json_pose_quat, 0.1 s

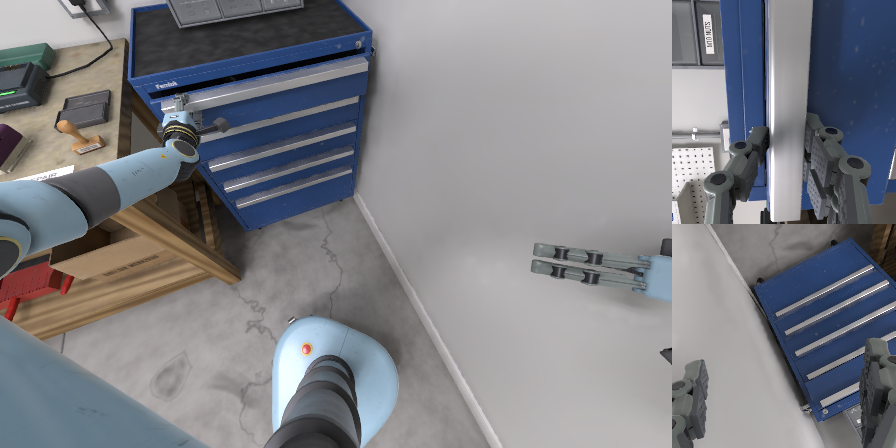R 391 -260 114, 33 58 -75, -51 78 37, 104. L 500 599 98, 79 60 -10, -8 -5 -100, 24. Camera 131 25 468, 44 18 -88, 38 -92 0
{"right": {"position": [0.391, -0.260, 0.114], "rotation": [0.241, -0.209, 0.911, 0.261], "gripper": 0.104}, "left": {"position": [0.500, 0.599, 0.098], "rotation": [0.603, -0.663, 0.331, -0.295], "gripper": 0.024}}

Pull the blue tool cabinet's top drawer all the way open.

{"right": {"position": [0.390, -0.261, 0.114], "rotation": [0.242, -0.209, 0.911, 0.261]}, "left": {"position": [0.461, 0.560, 0.097], "gripper": 0.000}}
